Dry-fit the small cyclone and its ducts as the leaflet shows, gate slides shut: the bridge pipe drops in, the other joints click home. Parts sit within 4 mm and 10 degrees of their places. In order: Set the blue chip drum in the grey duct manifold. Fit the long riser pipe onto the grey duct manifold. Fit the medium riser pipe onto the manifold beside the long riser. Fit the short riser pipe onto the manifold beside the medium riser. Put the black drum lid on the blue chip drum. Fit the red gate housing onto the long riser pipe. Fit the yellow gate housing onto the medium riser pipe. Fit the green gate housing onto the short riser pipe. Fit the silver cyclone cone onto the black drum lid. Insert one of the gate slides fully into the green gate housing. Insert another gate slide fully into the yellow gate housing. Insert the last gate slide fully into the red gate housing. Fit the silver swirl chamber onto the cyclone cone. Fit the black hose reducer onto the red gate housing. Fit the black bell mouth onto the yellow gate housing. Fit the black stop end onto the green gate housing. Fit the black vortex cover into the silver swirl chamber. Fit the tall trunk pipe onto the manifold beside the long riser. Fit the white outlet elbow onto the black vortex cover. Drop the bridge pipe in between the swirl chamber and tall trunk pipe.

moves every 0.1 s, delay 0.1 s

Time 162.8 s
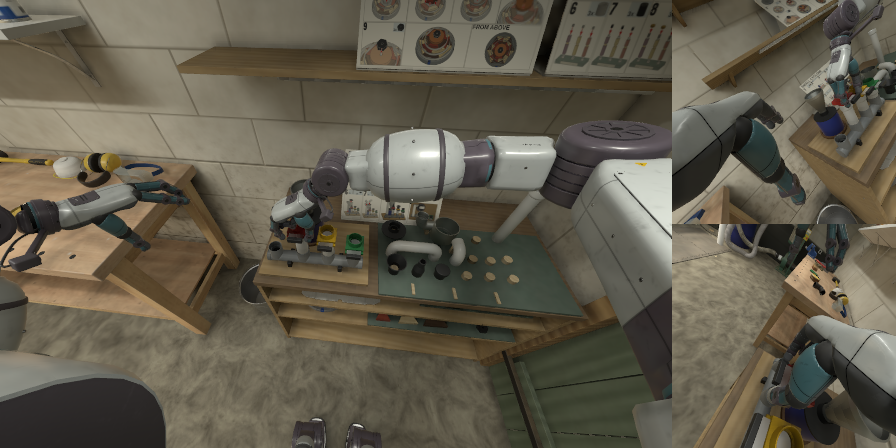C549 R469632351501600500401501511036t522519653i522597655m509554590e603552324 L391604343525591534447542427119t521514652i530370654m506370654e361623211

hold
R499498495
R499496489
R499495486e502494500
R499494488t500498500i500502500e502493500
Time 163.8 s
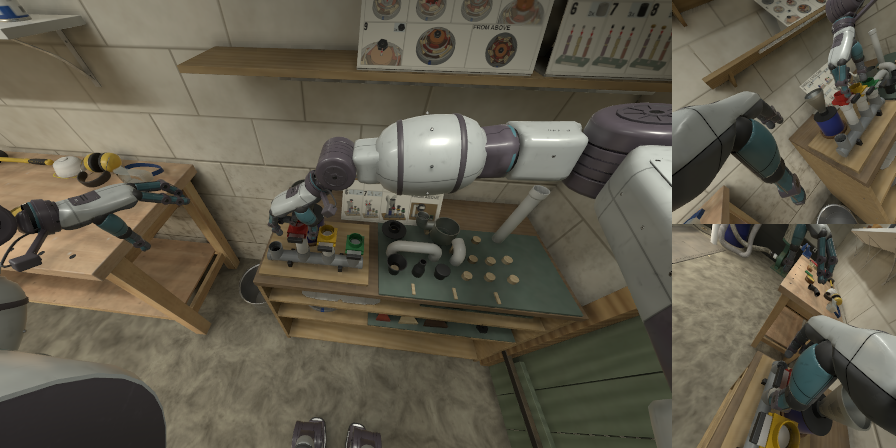C549 R474620347501600501402501518050t521510653i521607655m509554593e607546323 L391605343525591534447542427119t521514652i530370654m506370654e361624210

R551484516500517500500t500488500i500511500e541488474
R554494518500518500500t500488500i500510500e541494471
R554502519500519500500i500507500e539499471
R552508518500519500500e535503471
R552513518500518500500e532506472
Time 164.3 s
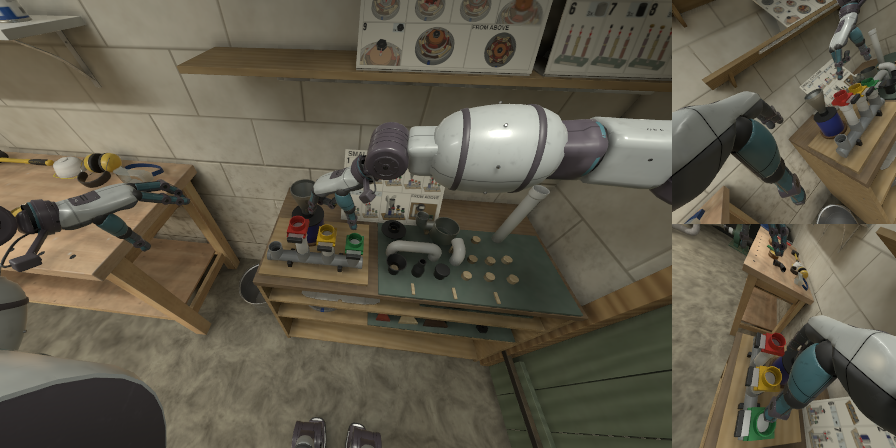C549 R500615356500600501412500548075t521493653i521623655m509554593e628540309 L391604343525591534447542427119t521514652i530370654m506370654e361624210

R552514518500518499500
R553516517500518499500
R552514518500518499500
R552515518500518500500e522507473
R552516518500518500500e519506475
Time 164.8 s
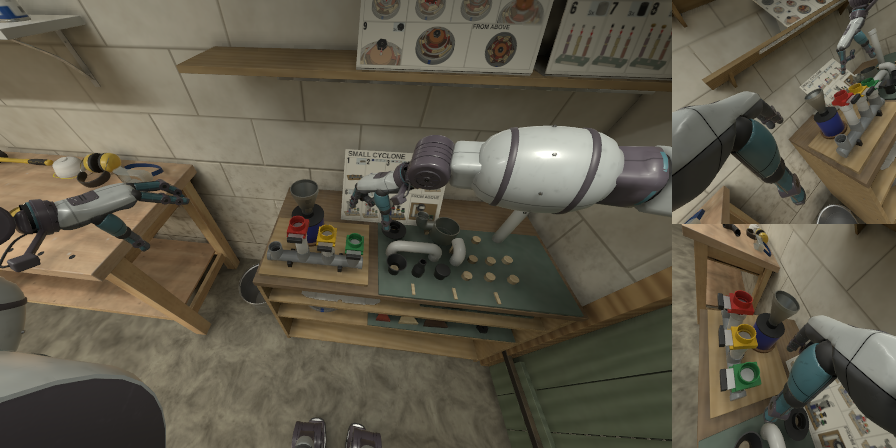C549 R527623365500600500432500574076t521492653i521623655m509554593e643545294 L391604343525591534447542427119t521514652i530370654m506370654e360623210

R552515518501518499500e518506476
R551516517501518499500e515508478
R552516517500518499500e514508479
R552515518500518500500e512507480
R552516517500518500500e510507482
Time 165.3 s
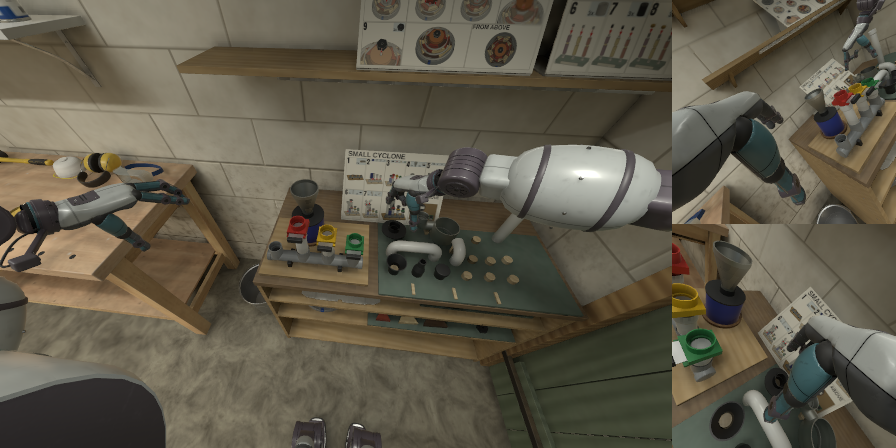C549 R554630374500600500460500592076t521492653i521623655m509554593e652548281 L391604343525591534447542427119t521514652i530370654m506370654e361623210

R552515518501518499500e509507484
R552515518501518499500e507506487
R551516517500518499500e506506490
R552515518500518499500e504506491
R552515518501518499500e503507493
